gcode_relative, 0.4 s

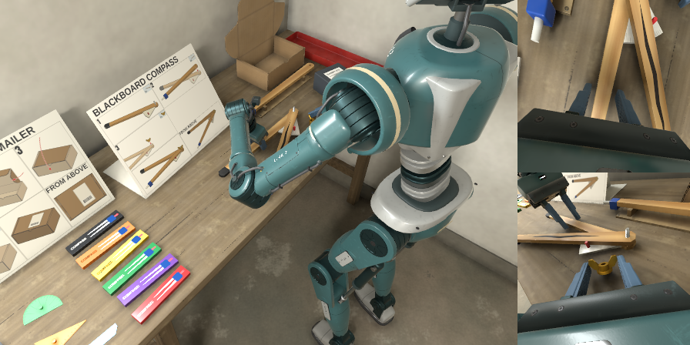R 430 -45 25, 46 75 -47, 85 -53 -1, 49. L 461 176 16, 10 -40 -91, -97 -24 0, 44. Base. Camera -357 776 976, 54 -40 -74, -59 -80 0

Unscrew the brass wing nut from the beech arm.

T1 G91 G1 X0.0 Y-0.1 Z-3.9 A0.0 B0.0 C0.0 S38.8
T2 G91 G1 X-1.4 Y7.5 Z16.5
